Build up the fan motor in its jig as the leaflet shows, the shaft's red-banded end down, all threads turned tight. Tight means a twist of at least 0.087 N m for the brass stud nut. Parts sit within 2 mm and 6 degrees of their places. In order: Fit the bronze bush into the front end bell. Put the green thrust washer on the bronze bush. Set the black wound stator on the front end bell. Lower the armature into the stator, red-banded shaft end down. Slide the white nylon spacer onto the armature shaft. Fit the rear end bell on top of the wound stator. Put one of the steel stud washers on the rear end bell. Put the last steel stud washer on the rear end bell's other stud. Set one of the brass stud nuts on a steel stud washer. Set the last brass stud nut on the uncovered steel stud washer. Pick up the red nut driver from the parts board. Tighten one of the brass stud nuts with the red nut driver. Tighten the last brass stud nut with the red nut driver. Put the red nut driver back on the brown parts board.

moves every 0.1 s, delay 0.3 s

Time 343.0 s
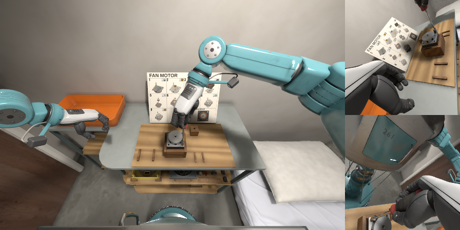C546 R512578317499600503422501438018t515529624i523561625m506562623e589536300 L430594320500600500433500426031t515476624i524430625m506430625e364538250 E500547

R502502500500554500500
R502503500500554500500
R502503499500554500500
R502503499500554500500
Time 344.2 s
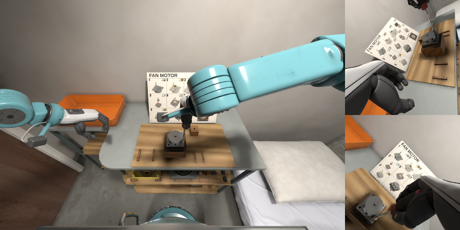C546 R513578317501600498508502600018t515529624i523561625m506562623e586519299 L430593320500600500433500426031t515476624i524430625m506430625e364538250 E500547

R500502498499554499500
R500502498500554499500
R499503498500553499500
R499503497499553499500
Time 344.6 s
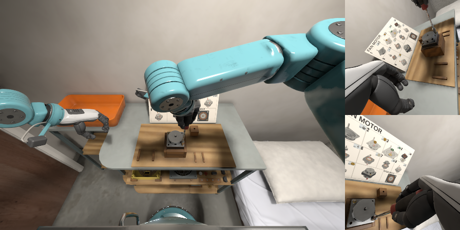C546 R513578316500600497576502565018t515529624i523561625m506562623e567520304 L430593320500600500433500426031t515476624i524430625m506430625e364538250 E500547

R500503498499554499500
R500501502502558500500t503515496i500495499
R498500504502542501500
R499500504501518501500
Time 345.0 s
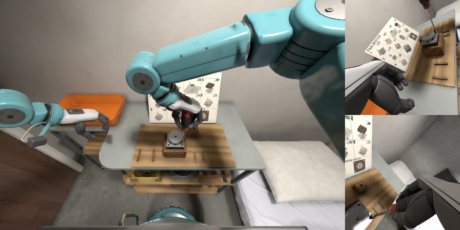C546 R513578314500600495600500497018t514529624i523561625m506562623e554512301 L430593319500600500433500426031t515476624i524430625m506430625e364538250 E500547

hold
hold
R500498501499500500500t502514496i498493498
R502498503499497500500
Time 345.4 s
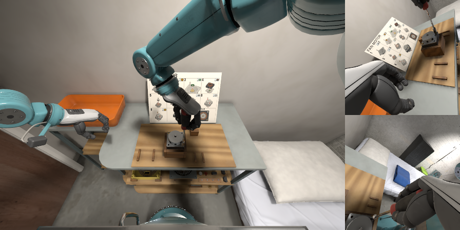C546 R512578315497600498587501451018t515529624i524562625m507562624e536494287 L430594319500600499433500426031t515476624i524430625m506430625e364538250 E500547

R502498503499478500500e511501505
R501499501499456500500e525504512
R500500500500445500500e534509517
R500500501500443501500e537513518
